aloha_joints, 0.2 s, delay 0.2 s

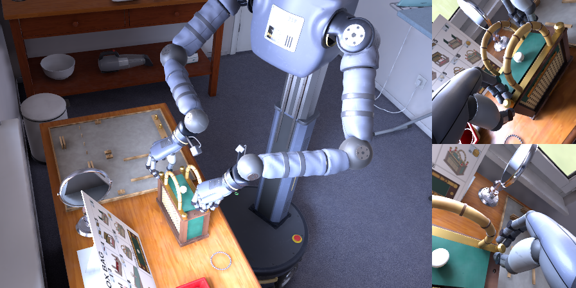R joints 46 15 -74 83 11 -91 98, 555 -73 147, 0 -1 -100, 83 -56 0, 15, tips 16 32 125, 24 62 126, 6 62 125, -10 41 57, -22 41 52. L joints 33 33 -49 87 52 -53 -11, 548 126 148, -1 0 -100, -69 73 1, 15, tips 17 -32 124, 24 -63 126, 6 -62 125, -10 -41 57, -22 -42 51. Torso joints 898. Base. Camera 1247 684 1202, -58 -46 -67, -68 73 9
[0.571, 0.568, -0.857, 1.525, 0.904, -0.923, -0.197, 0.16, 0.017, -0.032, 0.124, 0.024, -0.063, 0.126, 0.006, -0.062, 0.125, -0.010, -0.041, 0.057, -0.022, -0.042, 0.051, 0.802, 0.270, -1.300, 1.445, 0.199, -1.590, 1.706, 0.16, 0.016, 0.032, 0.125, 0.024, 0.062, 0.126, 0.006, 0.062, 0.125, -0.010, 0.041, 0.057, -0.022, 0.041, 0.052, 0.898, 0.000, 0.000, 0.000]

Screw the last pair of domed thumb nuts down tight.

[0.397, 0.395, -0.723, 1.659, 0.163, -1.185, 0.680, 0.20, 0.017, -0.030, 0.124, 0.024, -0.064, 0.126, 0.006, -0.064, 0.125, -0.010, -0.041, 0.060, -0.021, -0.041, 0.055, 0.880, 0.513, -1.430, 1.591, 0.377, -1.029, 1.125, 0.23, 0.016, 0.028, 0.125, 0.024, 0.065, 0.126, 0.006, 0.065, 0.125, -0.010, 0.040, 0.063, -0.021, 0.039, 0.056, 0.899, 0.000, 0.000, 0.000]
